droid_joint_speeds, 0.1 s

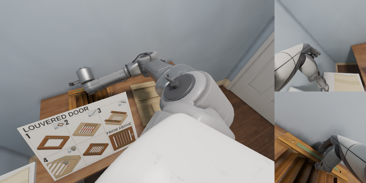R joints 45 51 -67 92 23 -71 96, 710 -336 51, 3 -1 -100, 84 -55 3, 35, tips 14 25 134, 25 76 135, 7 76 135, -11 47 60. L joints 82 79 -38 119 86 -98 58, 584 305 578, 0 0 -100, -100 0 0, 104, tips 9 10 133, 25 -112 135, 6 -113 135, -11 -113 131. Torso joints 876. Base. Head -54 50. Camera 103 -62 690, 38 -52 -77, -81 -59 0

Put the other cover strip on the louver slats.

[0.02, -0.02, 0.01, -0.06, 0.03, 0.03, -0.03, 0.80, 0.000, 0.000, 0.000, 0.000, 0.000, 0.000, 0.000, 0.000, 0.000, 0.000, 0.000, 0.000, 0.00, -0.01, -0.01, -0.01, -0.01, 0.00, 0.00, 0.00, 0.000, 0.000, 0.000, 0.000, 0.000, 0.000, 0.000, 0.000, 0.000, 0.000, 0.000, 0.000, 0.000, 0.000, 0.000, 0.00, 0.00, 0.00]
